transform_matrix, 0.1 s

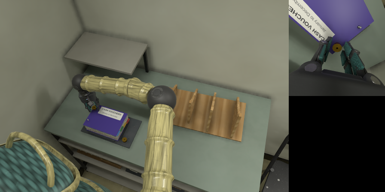R 622 389 108, 1 0 -100, -51 86 -1, 37. Base. Camera 91 -293 1213, 51 31 -80, 39 -92 -11
matrix: -0.862 -0.507 0.015 0.622 -0.507 0.862 0.002 0.389 -0.014 -0.006 -1.000 0.108; gripper: 0.037
base: 0.000 0.000 0.000

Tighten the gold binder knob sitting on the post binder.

matrix: -0.862 -0.507 0.015 0.621 -0.507 0.862 0.002 0.388 -0.014 -0.006 -1.000 0.107; gripper: 0.020
